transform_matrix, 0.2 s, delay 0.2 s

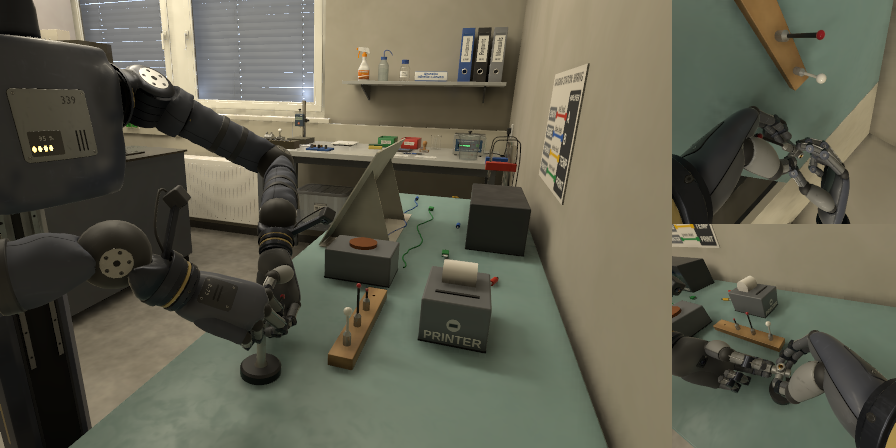R 532 -14 935, -15 60 -78, 97 24 0, 19, tips 15 30 124, 23 64 125, 6 63 125, -10 43 56, -22 42 50. L 524 22 931, 25 -97 1, -34 -8 94, 26, tips 15 -26 125, 24 -68 125, 6 -68 125, -10 -40 66, -22 -39 60. Camera 853 -439 1244, -41 86 -29, 90 44 2
right matrix: -0.191 0.970 -0.151 0.532 0.761 0.243 0.602 -0.014 0.620 0.000 -0.784 0.935; gripper: 0.019; thumb: 0.015 0.030 0.124; index: 0.023 0.064 0.125; middle: 0.006 0.063 0.125; ring: -0.010 0.043 0.056; little: -0.022 0.042 0.050
left matrix: 0.907 -0.337 0.252 0.524 0.239 -0.081 -0.968 0.022 0.346 0.938 0.007 0.931; gripper: 0.026; thumb: 0.015 -0.026 0.125; index: 0.024 -0.068 0.125; middle: 0.006 -0.068 0.125; ring: -0.010 -0.040 0.066; little: -0.022 -0.039 0.060

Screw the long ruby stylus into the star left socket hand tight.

right matrix: -0.190 0.970 -0.150 0.531 0.761 0.242 0.602 -0.014 0.621 0.000 -0.784 0.932; gripper: 0.004; thumb: 0.016 0.043 0.120; index: 0.022 0.057 0.123; middle: 0.006 0.057 0.122; little: -0.021 0.041 0.051
left matrix: 0.907 -0.337 0.251 0.524 0.238 -0.082 -0.968 0.022 0.346 0.938 0.006 0.930; gripper: 0.027; middle: 0.007 -0.068 0.125; little: -0.021 -0.039 0.059
